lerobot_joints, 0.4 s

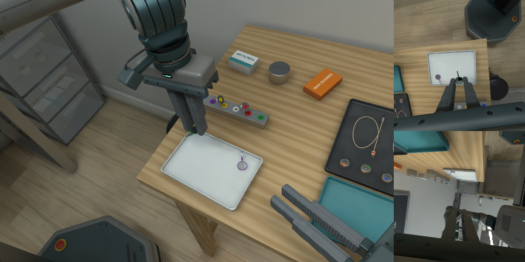R joints 86 33 -111 57 3 90 68, 645 -127 149, -42 90 -11, -91 -42 0, 13. L joints 84 31 -77 112 -93 95 -53, 555 87 106, 4 -9 -100, -72 68 -9, 21. Torso joints 623. Camera 538 -269 572, 3 59 -81, 96 -25 -15
{"right_j1.pos": 85.7, "right_j2.pos": 33.2, "right_j3.pos": -110.6, "right_j4.pos": 56.6, "right_j5.pos": 2.8, "right_j6.pos": 90.1, "right_j7.pos": 68.4, "right_grip.pos": 11, "left_j1.pos": 83.7, "left_j2.pos": 30.9, "left_j3.pos": -77.2, "left_j4.pos": 112.1, "left_j5.pos": -93.2, "left_j6.pos": 95.2, "left_j7.pos": -53.3, "left_grip.pos": 17, "t1.pos": 623.0}

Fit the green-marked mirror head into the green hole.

{"right_j1.pos": 82.8, "right_j2.pos": 31.8, "right_j3.pos": -108.1, "right_j4.pos": 72.5, "right_j5.pos": 7.0, "right_j6.pos": 74.7, "right_j7.pos": 66.1, "right_grip.pos": 11, "left_j1.pos": 79.6, "left_j2.pos": 32.0, "left_j3.pos": -70.0, "left_j4.pos": 115.9, "left_j5.pos": -98.2, "left_j6.pos": 86.0, "left_j7.pos": 3.0, "left_grip.pos": 14, "t1.pos": 623.5}
